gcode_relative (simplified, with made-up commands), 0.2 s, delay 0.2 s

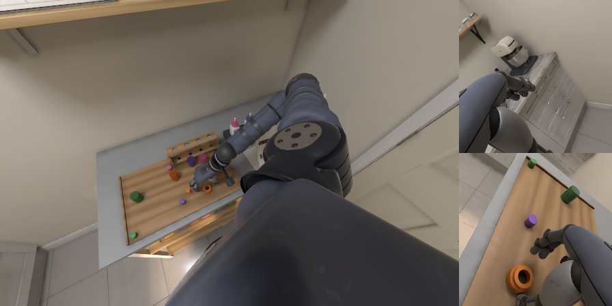R 337 -216 56, 0 0 -100, 60 80 0, 60, tips 15 9 124, 24 83 125, 6 86 125, -10 40 66, -21 39 59. L 429 420 386, 32 11 -94, -88 -32 -34, 96, tips 15 12 123, 21 -106 124, 4 -106 125, -13 -107 122, -28 -104 102. Base. Head -54 55. Camera 92 -58 702, 34 -46 -82, -81 -59 0

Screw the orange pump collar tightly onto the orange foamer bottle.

T1 G91 G1 X-0.5 Y-0.4 Z-10.4 A0.0 B0.0 C0.0 S30.4
T1 M100 (thumb) 0.0 3.8 0.0
T1 M100 (index) 0.0 -1.2 0.0
T1 M100 (middle) 0.0 -4.1 -0.3
